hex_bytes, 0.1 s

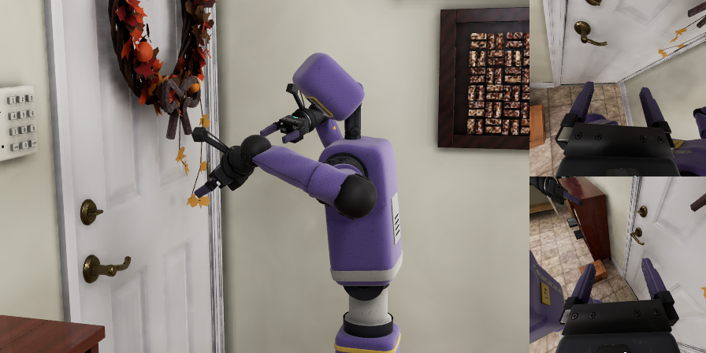R 24 242 2010, -69 27 -67, -72 -12 69, 68. L -121 294 1642, -56 46 68, 51 -45 73, 68. Camera 1446, 0 17 99, 100 2 0

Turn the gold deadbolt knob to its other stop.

8008008008008008000008177CB8E777A7D2741000
